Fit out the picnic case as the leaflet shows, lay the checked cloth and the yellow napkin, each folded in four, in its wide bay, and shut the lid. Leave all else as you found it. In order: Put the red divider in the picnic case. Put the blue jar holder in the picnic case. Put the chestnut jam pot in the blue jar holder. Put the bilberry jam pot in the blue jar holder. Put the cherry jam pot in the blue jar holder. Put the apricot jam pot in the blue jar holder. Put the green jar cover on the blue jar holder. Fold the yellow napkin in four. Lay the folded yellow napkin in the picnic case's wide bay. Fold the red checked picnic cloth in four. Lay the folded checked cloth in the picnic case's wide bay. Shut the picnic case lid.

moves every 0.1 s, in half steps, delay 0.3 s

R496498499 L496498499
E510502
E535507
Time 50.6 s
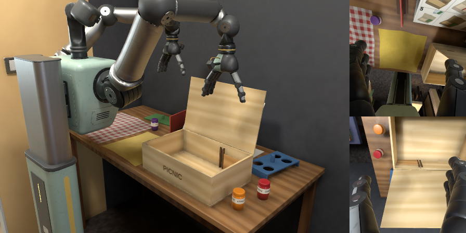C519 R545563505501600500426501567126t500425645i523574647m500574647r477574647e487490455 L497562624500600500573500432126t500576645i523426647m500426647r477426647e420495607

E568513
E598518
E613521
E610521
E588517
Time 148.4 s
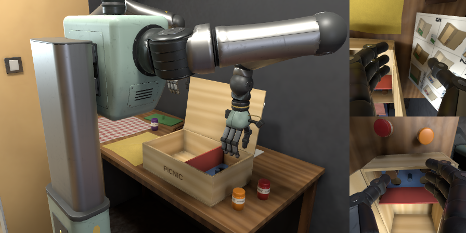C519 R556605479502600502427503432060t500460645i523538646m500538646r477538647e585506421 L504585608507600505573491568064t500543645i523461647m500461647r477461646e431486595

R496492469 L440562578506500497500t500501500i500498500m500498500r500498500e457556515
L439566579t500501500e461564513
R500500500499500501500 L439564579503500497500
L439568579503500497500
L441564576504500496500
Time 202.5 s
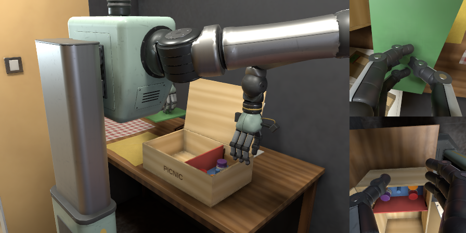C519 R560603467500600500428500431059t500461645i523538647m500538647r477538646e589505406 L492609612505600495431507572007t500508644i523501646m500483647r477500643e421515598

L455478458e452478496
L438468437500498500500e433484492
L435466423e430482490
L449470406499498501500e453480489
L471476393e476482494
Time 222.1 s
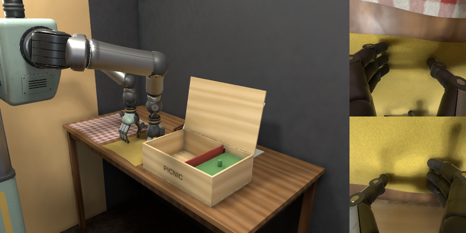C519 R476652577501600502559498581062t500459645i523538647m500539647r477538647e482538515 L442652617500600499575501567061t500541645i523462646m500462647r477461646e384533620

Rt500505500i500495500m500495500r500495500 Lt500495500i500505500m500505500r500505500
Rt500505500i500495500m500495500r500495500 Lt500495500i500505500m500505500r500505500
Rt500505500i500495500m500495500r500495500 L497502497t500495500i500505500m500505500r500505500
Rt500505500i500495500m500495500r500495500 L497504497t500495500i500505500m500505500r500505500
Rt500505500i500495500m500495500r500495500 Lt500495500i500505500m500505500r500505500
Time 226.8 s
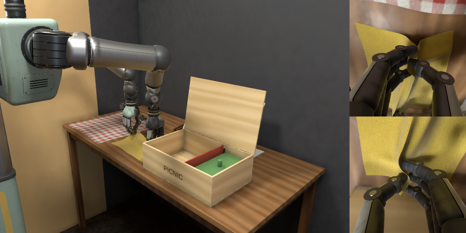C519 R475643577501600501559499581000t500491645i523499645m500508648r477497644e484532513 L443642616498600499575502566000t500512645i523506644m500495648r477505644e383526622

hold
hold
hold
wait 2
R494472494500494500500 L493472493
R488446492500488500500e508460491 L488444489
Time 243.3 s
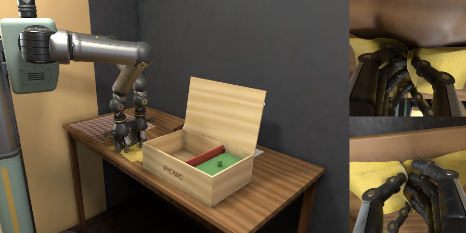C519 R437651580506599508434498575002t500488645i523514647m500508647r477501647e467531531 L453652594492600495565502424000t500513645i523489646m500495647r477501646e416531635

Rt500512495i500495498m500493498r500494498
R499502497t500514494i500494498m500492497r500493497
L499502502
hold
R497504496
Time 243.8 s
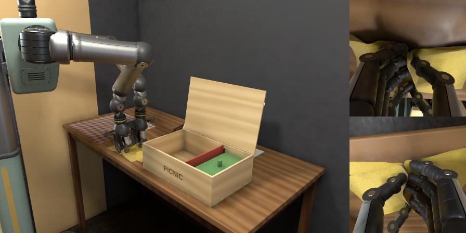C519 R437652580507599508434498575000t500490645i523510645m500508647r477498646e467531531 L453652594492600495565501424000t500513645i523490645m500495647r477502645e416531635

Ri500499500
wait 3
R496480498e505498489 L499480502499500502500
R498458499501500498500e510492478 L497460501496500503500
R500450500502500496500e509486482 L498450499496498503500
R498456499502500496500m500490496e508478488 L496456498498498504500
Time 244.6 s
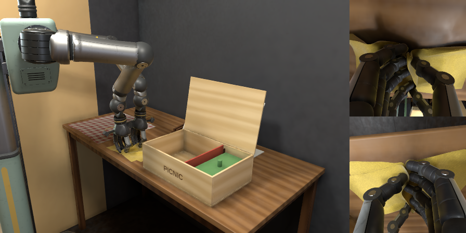C519 R437651580507599508434499575000t500491644i523507644m500508647r477498646e467531530 L453651594491599495565501424000t500513645i523490645m500495647r477502645e416530636

R498474499 L498472499
R498490499t500511495
hold
hold
Ri500499500
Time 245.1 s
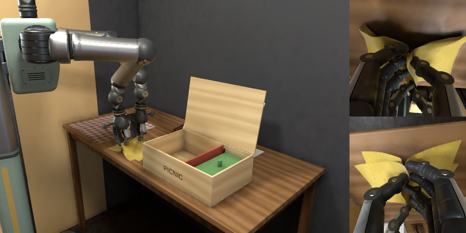C519 R437642580509599509434499575000t500492644i523507644m500509647r477496645e469527527 L453642594489599493566501425000t500512645i523491645m500494648r477503645e415524638

hold
hold
R498502499
hold
R498500499
hold
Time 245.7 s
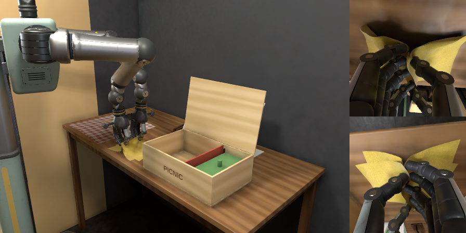C519 R437642580509599509434499575000t500492644i523506644m500509647r477496645e469527527 L453642594489599493566502425000t500512645i523491645m500494648r477503645e415524638

hold
R498470499 L498468499
R498438499 L498438499
R498416499501500498500 L498416499
R501404498501498498500e505432485 L497406496499498502500
R505396494500490500500e504420473 L500396496497490501500
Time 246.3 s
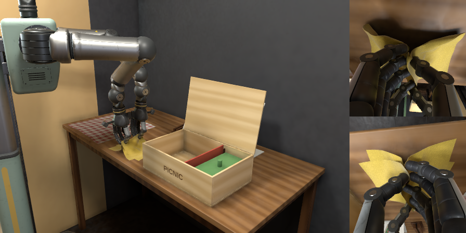C519 R437633580509599510434499575000t500492644i523506644m500509647r477496645e470523526 L453633594489599493566501425000t500512645i523491645m500494648r477503645e415520640

R510396489500482500500e503420461 L500396496499482502500
R513396486500478500500e502426450 L502396496500478500500
R516394485499478502500e496424447 L505392494500476500500
R515400483499478502500 L501396494499476502500
R515400483500476500500 L503398495499474502500
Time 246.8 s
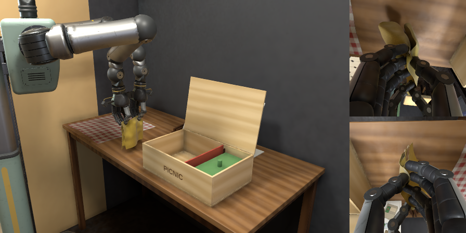C519 R440608578509599512425499566000t500492644i523506644m500509647r477496645e470502517 L454608594491599491574501433000t500512645i523491645m500494648r477503645e410504645

R521412479500470500500 L503412493500470500500
R527432475499462502500 L503432488500464500500
R536462471499452502500 L505464485499454502500e496488498
R543488470499446502500 L506488483499446502500e498486495
R546498469499442502500 L505498480500442500500e503496495
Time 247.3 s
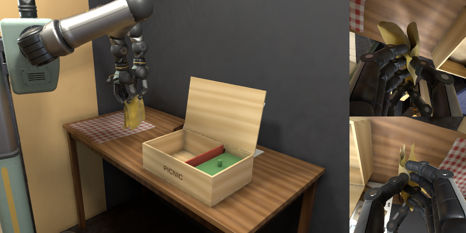C519 R447583572504599514408499539000t500492644i523506644m500509647r477496645e469487500 L455583591494599488592501460000t500512645i523491645m500494648r477503645e405492647

R545500471500442500500 L504498478500442500500e505510498
R544500472500440500500 L501500476500442500500
R543498476500440500500e496498476 L501500474500442500500
R543498479500442500500 L502498472500440500500
R542498482500448500500 L502498472500444500500
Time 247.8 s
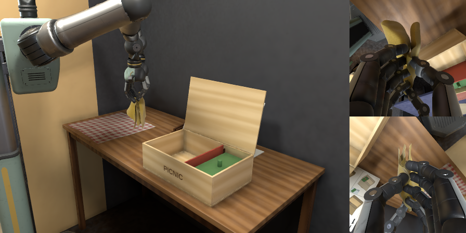C519 R458582565497599514400498490000t500493644i523506644m500509647r477496645e468488485 L457582586499599486600502508000t500512645i523491645m500494648r477503645e406492647

R526498488500468500500 L500500482500466500500
hold
R496498500499498497500
R495498502
L496498503
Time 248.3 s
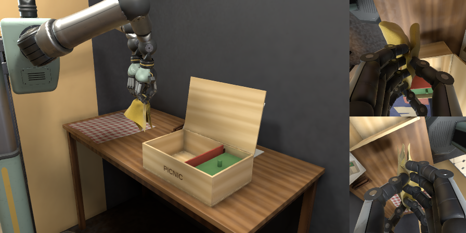C519 R467582561492599512410498456000t500493644i523506644m500509647r477496645e468487482 L458582580504599487590502544000t500512645i523492645m500494648r477503645e408495645

L497498501
hold
hold
hold
hold
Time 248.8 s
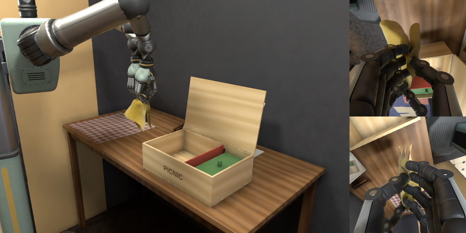C519 R467582561493599511411499455000t500493644i523506644m500509647r477496645e468487482 L458582580504599487590502543000t500512645i523492645m500494648r477503645e408495645

hold
hold
hold
hold
hold
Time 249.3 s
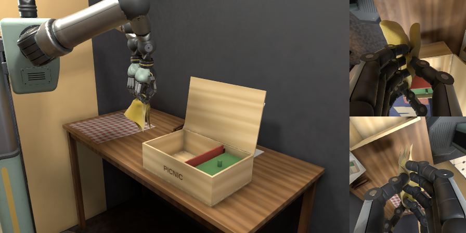C519 R467582561493599511410499455000t500493644i523506644m500509647r477496645e468487482 L458582580504599487590502543000t500512645i523492645m500494648r477503645e408495645

B500498501
B499492504
B499483508
B498473513
B497464517
B497456521
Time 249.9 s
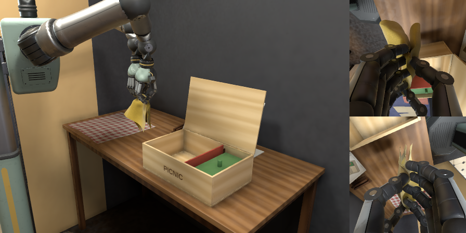C519 R468582560493599511411499454000t500493644i523506644m500509647r477496645e470487481 L459582579504599487589502545000t500512645i523492645m500494648r477503645e408495642

B497449524
L499498497500498500500 B497444526
B497440528
B497437530
B496436531
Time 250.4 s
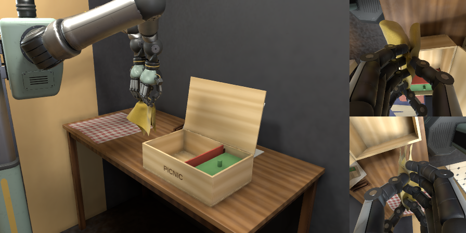C519 R476582547492599511415499447000t500493644i523506644m500509647r477496645e484487468 L465582565505599487585502552000t500512645i523492645m500494648r477503645e410495624

B496437530
B496438529
B497443527
B497448525
B497454522
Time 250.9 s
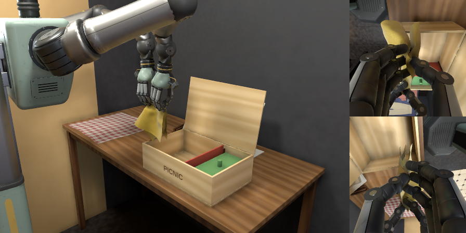C519 R489582530491599510422499438000t500493644i523506644m500509648r477496645e506487453 L476582546507599488579502562000t500512645i523492645m500494648r477503645e414495599

B497461519
B498469514
B498479510
B499488506
hold
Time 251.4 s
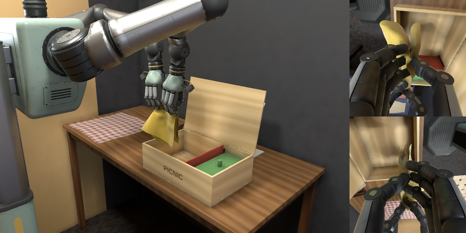C519 R499582518490599509427499432000t500493644i523506644m500509648r477496645e522487444 L486582534508599489573502568000t500512645i523492645m500494648r477503645e418495583

hold
hold
hold
hold
R498498496
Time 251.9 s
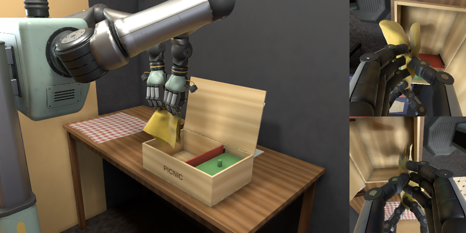C519 R499582519490599509428499431000t500493644i523506644m500509648r477496645e524487443 L486582534508599489573502568000t500512645i523492645m500494648r477503645e419495581

hold
R496498502
hold
hold
hold
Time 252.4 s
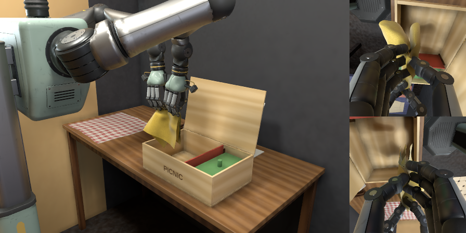C519 R500582518490599509427499431000t500493644i523506644m500509648r477496645e524487443 L486582533508599489573502568000t500512645i523492645m500494648r477503645e419495580

R513524509 L510524512
R526550522 L522550523
R531566526 L525566526
R526572522500498500500 L522574523501498499500
R512574511 L510576512
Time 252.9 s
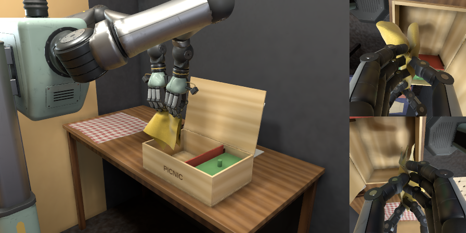C519 R503589521490599509427499431000t500493644i523506644m500509648r477496645e524490446 L489589536508599489573502568000t500512645i523492645m500494648r477503645e421498580

R499574499e505540524 L497574500501500499500
R487566488e505534515 L484566491
R485560484 L482560487501500499500
R500556500503500497500 L499556504503500497500
R523552519504500496500 L521552525504500496500
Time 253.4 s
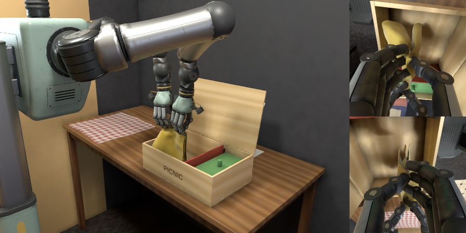C519 R505607523490599509428498431000t500493644i523506644m500509648r477496645e526501452 L491607538508599489573502569000t500512645i523492645m500494648r477503645e424510580

R538550535505500494500 L536550538505500494500
R544550541507500493500 L541548544507500493500
R544552541508500491500 L540552542509500490500
R541558538509500487500 L538558541511500488500
R541562535509500487500 L537562540511500488500
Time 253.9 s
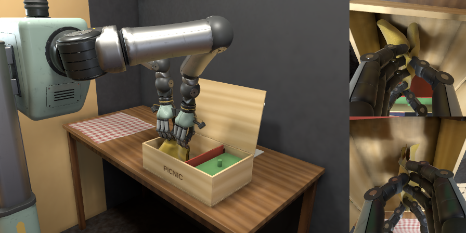C519 R513623530494599513428505431000t500493644i523506644m500509648r477496645e526510457 L499623545512599494573496568000t500512645i523492645m500494648r477503645e428519577

R541562535511500488500 L537562542511498488500
R538556532511500488500 L534554537509498490500
R529544524508502491500e493550513 L525542529508500491500
R516524512 L512522516e508514486
R506506503503500497500 L500506506501500496500
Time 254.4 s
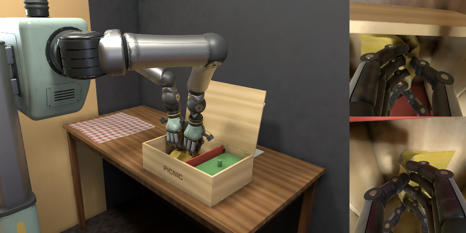C519 R523638540502598521429516431000t500493644i523506644m500509648r477496645e524522465 L509638554520598501572484568000t500512645i523492645m500494648r477503645e432530571

L497496503
hold
hold
hold
Rt500508496i500501500m500491497r500499499 Lt500490495i500501500m500508496r500501499
